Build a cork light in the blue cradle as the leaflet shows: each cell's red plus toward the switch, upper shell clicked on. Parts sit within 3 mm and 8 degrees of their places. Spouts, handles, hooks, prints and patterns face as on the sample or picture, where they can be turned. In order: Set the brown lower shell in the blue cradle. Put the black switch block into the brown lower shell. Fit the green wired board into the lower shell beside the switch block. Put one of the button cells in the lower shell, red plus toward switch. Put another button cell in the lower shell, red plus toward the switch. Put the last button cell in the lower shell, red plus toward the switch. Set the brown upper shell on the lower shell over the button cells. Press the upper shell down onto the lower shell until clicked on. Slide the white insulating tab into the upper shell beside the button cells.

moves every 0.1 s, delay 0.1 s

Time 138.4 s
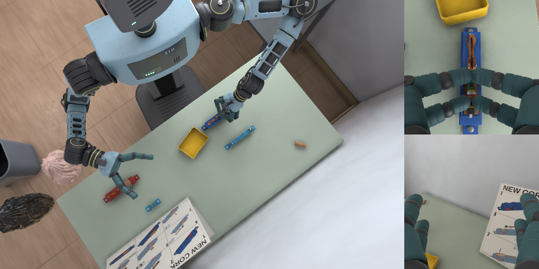C582 R454727248593509463463496407112t519434631i519566631m481566631r481434631e379770323 L524798313451580465442500581000t519507608i519493608m481491609r481509610e585716389

L498503500
hold
hold
hold
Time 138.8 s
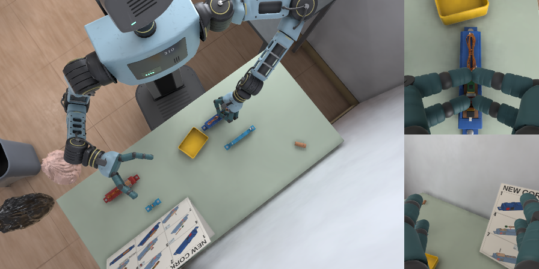C582 R454727248593509463463496407112t519434631i519566631m481566631r481434631e379770323 L524799313451580465442500581000t519507608i519493608m481491609r481509610e585716388

hold
Lt500502500i500498500m500500499r500500498
Lt500507500i500494500m500496499r500505499
Lt500509501i500491501m500493500r500508500
Lt500508501m500493500
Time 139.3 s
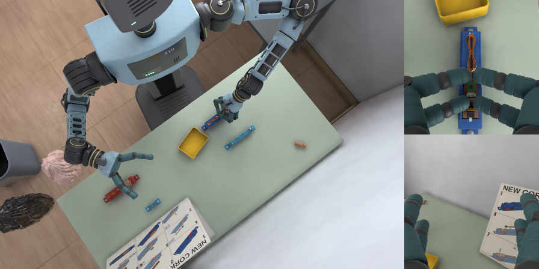C582 R454727248593508463463496407112t519434631i519566631m481566631r481434631e379770323 L524799313451580465442500581008t519512609i519488608m481488609r481512609e585716388

hold
Lr500502500
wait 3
L500497501
L500494500
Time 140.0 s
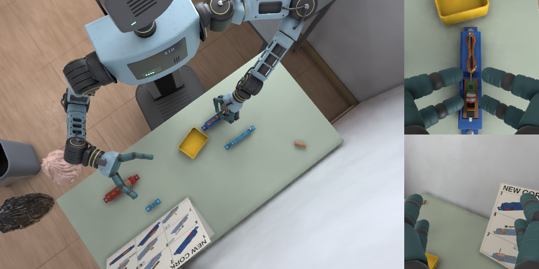C582 R454727248593508463463496407112t519434631i519566631m481566631r481434631e379770323 L524799313451580465442500581017t519517609i519484609m481483609r481516609e585716388

L501490500
L504488498500501500500
L512488493
L522490486501501499500
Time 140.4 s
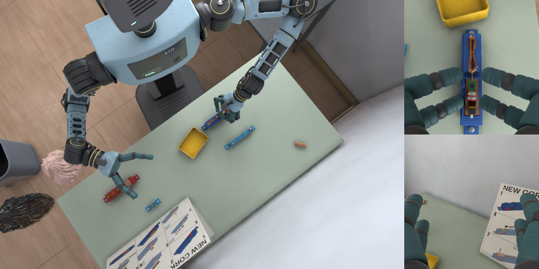C582 R454727248593508463463496407112t519434631i519566631m481566631r481434631e379770323 L525796313451580465442500581017t519517609i519484609m481483609r481516609e585715390

L534494478501502498500
L543497472501502498500
L548499469501502498500
L548499469501502498500
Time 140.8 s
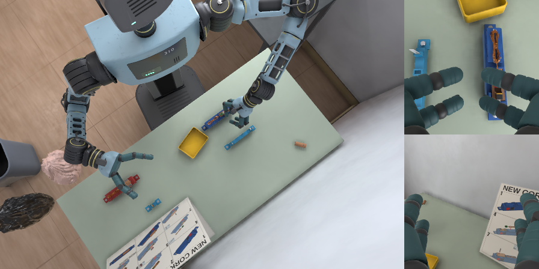C582 R454727248593508463463496407112t519434631i519566631m481566631r481434631e379770323 L535794306452581467444500583017t519517609i519484609m481483609r481516609e586714388

L539500474501502498500
L529502481
L517505489
L509507495500500498500
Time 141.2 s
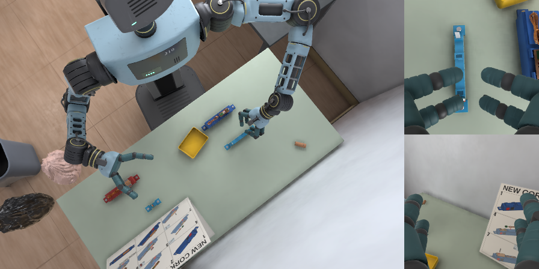C582 R454727248593509463463496407112t519434631i519566631m481566631r481434631e379770323 L551794295452582470446499584017t519517609i519484609m481483609r481516609e586715379

L503507499
L500506501500500499500
L499504501
hold
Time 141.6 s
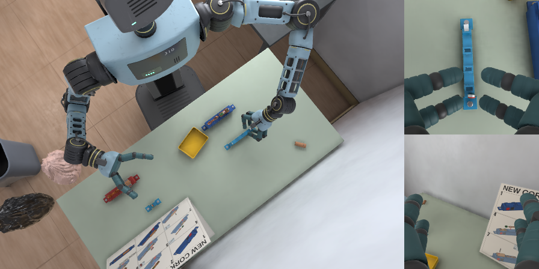C582 R454727248593509463463496407112t519434631i519566631m481566631r481434631e379770323 L552796294453583470446500584017t519517609i519484609m481483609r481516609e586715378

hold
hold
L500505501
L500510501500499500500
